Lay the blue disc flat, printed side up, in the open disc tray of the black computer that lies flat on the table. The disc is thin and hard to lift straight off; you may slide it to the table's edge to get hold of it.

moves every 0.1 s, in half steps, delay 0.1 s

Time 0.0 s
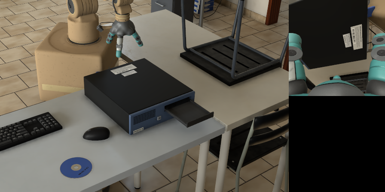C532 R482720707500600500518500598133t500420620i570540620m430540620e433612782

hold
R493504487500506500500
R481510466502518500500
R469516443502524500500
R460522426502526500500
R455526418500526502500
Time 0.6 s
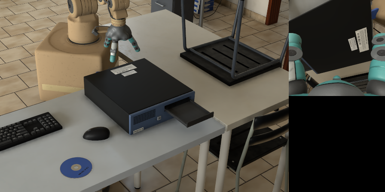C532 R477722698500600501531499595133t500420620i570540620m430540620e435612776

R454526414500526502500
R452524413500526502500
R452526413500524502500
R454526414500524502500
R453526416500526502500
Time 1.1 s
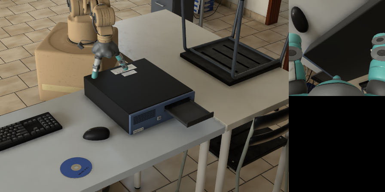C532 R464730674500600502553498585133t500420620i570540620m430540620e440616756

R453526416500526502500
R453524416500526502500
R453526416498526502500
R453528416498524502500
R453530416500524502500
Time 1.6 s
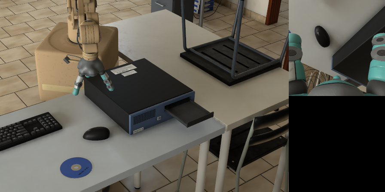C532 R452736653499600503571499571133t500420620i570540620m430540620e439625737

R453532416500526502500
R455536418500526502500
R455538420498526502500
R455542420498526502500
R457546422500524502500
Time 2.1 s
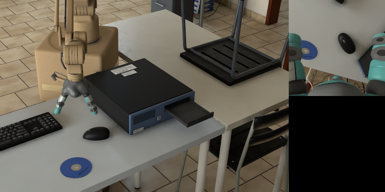C532 R439747628499600503587500550133t500420620i570540620m430540620e435639718

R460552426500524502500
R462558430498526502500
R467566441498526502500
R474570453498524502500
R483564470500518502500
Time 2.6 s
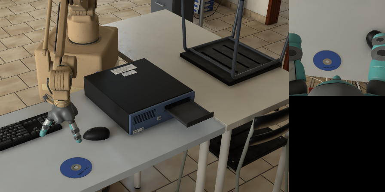C532 R428764609498600504596501527133t500420620i570540620m430540620e431660703

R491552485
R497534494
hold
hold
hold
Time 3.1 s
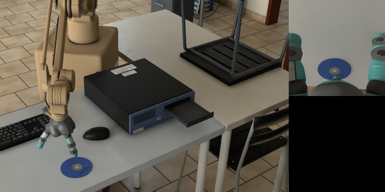C532 R426773606498600504598501522133t500420620i570540620m430540620e430671698

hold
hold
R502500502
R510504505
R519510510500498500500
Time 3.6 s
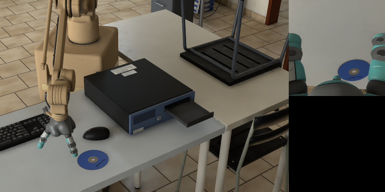C532 R427774606498600504598501522133t500420620i570540620m430540620e430671698

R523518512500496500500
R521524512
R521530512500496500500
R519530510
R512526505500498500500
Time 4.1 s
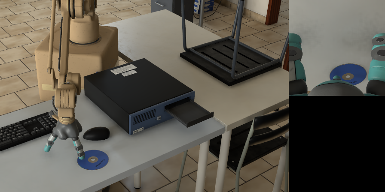C532 R433780609497600504597502525133t500420620i570540620m430540620e433672697

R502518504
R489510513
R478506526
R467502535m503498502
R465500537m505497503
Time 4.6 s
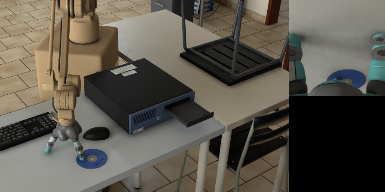C532 R431783612498600503597501525133t500420620i570540620m426543617e432672697

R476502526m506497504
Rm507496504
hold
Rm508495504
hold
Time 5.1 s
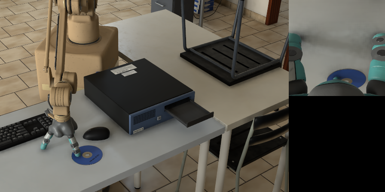C532 R427783617498600503597501526133t500420620i570540620m428542618e430668699

Rt500501500
R498490500t500504500i496498500m506496501
R500472498t500507500i493496500m508495501
R514462481502490502500t500509500i492495500m508495500
R530462458500474498500t500504500i499499500m501500500
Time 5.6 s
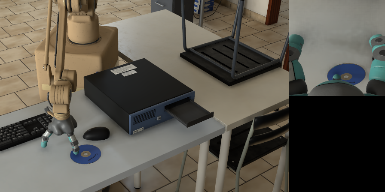C532 R427779617498600503596501526127t500425620i564537620m436537620e430666700

R544476440498466496500t500508502i490494502m511494502
R551490428496466498500t500501499i500500499m501500499
R548498434496466498500t500503499i498499499m502499499
R537500449496466496500t500501500i499499500m501499500
R521498470496476496500t500513501i483490501m517490501
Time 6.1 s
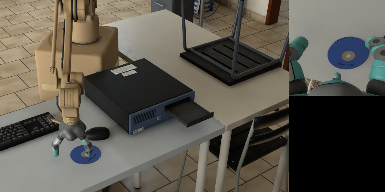C532 R439775600500600502584499555115t500432620i559534620m441534620e435675696

R509498489498490498500t500500499i500500499m500500499
R502500498t500497499
hold
hold
hold
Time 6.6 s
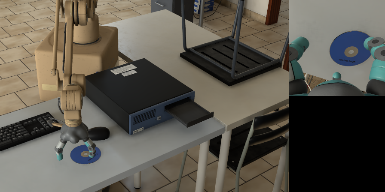C532 R441775598501600501579499561111t500433620i557533620m444533620e436679695

hold
hold
R513502513500494500500
R526504524500488500500
R533504531500486500500
R531508531500486500500
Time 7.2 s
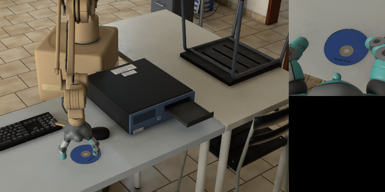C532 R444776601501600501576499565114t500432620i559534619m442534619e437676696

R524518522500486500500
R513526511500486500500
R506528505500486500500
R502524502500488500500
R500518502
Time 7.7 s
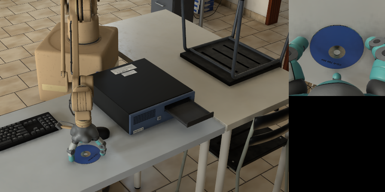C532 R449782605501600500566499575114t500432620i559534619m442534619e440675696

R500512500500498500500
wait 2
Rt500502500i498499500m502499500
Rt500505500i495497500m505497500
Rt500509500i491495500m508495500
Rt500511500i489493501m511494501
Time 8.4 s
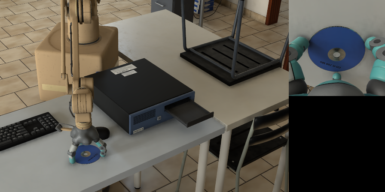C532 R449783605501600501565499576112t500434619i558533619m443533619e440677696

Rt500513500i488493501m512493501
Rt500513500i488493501m512493501
Rt500512500i489494500m511494500
Rt500501500i497498500m503498500
R498506500t500505500i491495500m508495500
Rt500510499i486492499m514492499
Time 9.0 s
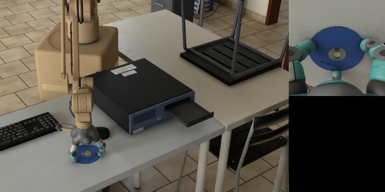C532 R449783605501600500565499576094t500445620i551530619m450529620e440677696

R498504500i485491498m515491498
Ri485491499
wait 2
R500490500
R502472500500498500500
R508448503500486500500
R515430507500474500500
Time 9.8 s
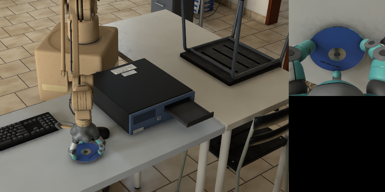C532 R449780605501600501564499576094t500445620i551529620m450529620e440675697

R533420517500468500500
R550418525500466500500
R565428532500466500500
R577442537500468500500
R585458542500468500500
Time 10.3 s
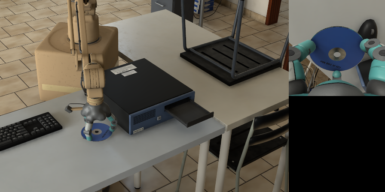C532 R462759612500600501537499593094t500445620i551529620m450529620e444659704

R590474544500468500500
R592488544500466500500
R594496545500466500500
R594500547500468498500
R594500547502468498500
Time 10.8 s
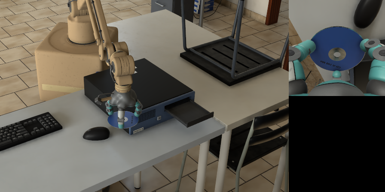C532 R484754622499600500509500600094t500445620i551529620m450529620e455651711

R594498547502468500500
R594498545500468500500
R594500545500466498500
R594500547500466498500
R594500547500468500500
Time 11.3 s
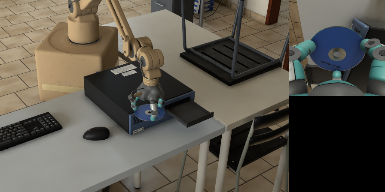C532 R513754636500600501475499597094t500445620i551529620m450529620e467650717

R594498547500468500500
R592498544500468500500
R592500544500472500500
R588504544500482498500
R581506539
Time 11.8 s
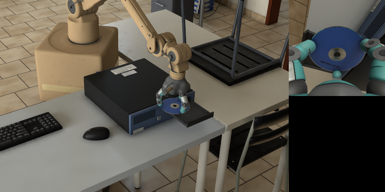C532 R536754648499600500450499587094t500445620i551529620m450529620e479653723

R562508530
R544508522
R523504512
R508500505
hold
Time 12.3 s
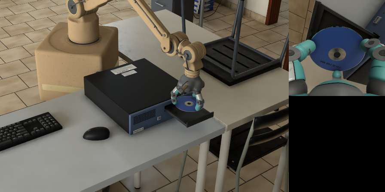C532 R552756655499600500448499585094t500445620i551529620m450529620e486657725

hold
R498512504
R495524508
R497534508
R498538504
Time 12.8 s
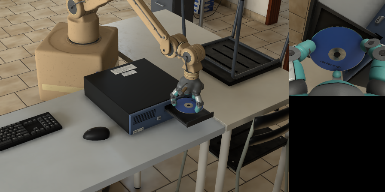C532 R551759656500600500448499585094t500445620i551529620m450529620e486658725

R500530502
R500522500
R500514500
R498510500
hold
